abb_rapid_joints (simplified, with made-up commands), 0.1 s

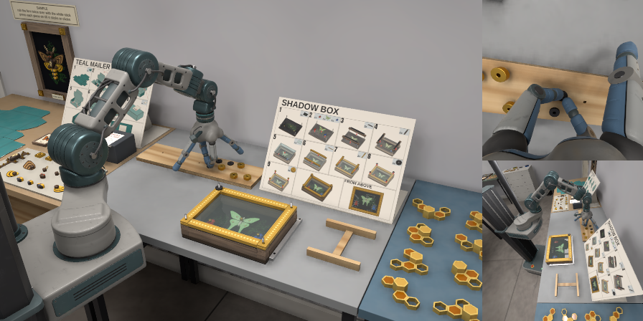R joints -56 51 47 80 0 53 -64, 617 177 34, 0 0 -100, 36 93 0, 4, tips 0 -11 157, 118 0 143, 0 12 156, -118 0 143. Torso joints 575. Base. Camera -345 -940 846, 62 62 -48, 69 -72 -4
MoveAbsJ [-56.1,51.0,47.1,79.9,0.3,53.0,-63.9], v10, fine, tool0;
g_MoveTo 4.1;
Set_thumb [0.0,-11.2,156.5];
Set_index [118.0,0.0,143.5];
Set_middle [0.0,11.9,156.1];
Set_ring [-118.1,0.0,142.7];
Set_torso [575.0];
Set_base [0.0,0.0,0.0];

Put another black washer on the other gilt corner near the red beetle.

MoveAbsJ [-56.0,51.0,46.5,80.0,0.2,53.5,-63.8], v30, fine, tool0;
g_MoveTo 0.0;
Set_thumb [0.0,-4.9,153.2];
Set_index [112.6,0.0,147.9];
Set_middle [0.0,1.4,150.5];
Set_ring [-112.1,0.0,147.1];
